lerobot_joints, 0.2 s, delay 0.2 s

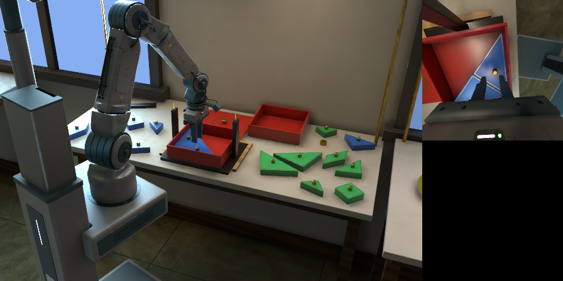R joints -13 17 -17 127 8 37 -113, 443 -14 103, 0 0 -100, -97 -24 0, 28. Torso joints 419. Base. Camera -656 -989 939, 67 55 -50, 64 -77 0
{"j1.pos": -13.3, "j2.pos": 16.8, "j3.pos": -17.2, "j4.pos": 127.0, "j5.pos": 7.8, "j6.pos": 36.8, "j7.pos": -113.1, "grip.pos": 25, "t1.pos": 419.2, "forward.pos": 0.0, "left.pos": 0.0, "turn_left.pos": 0.0}

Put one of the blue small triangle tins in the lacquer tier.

{"j1.pos": -17.8, "j2.pos": 19.0, "j3.pos": -10.8, "j4.pos": 112.5, "j5.pos": 5.0, "j6.pos": 48.7, "j7.pos": -128.0, "grip.pos": 25, "t1.pos": 418.9, "forward.pos": 0.0, "left.pos": 0.0, "turn_left.pos": 0.0}
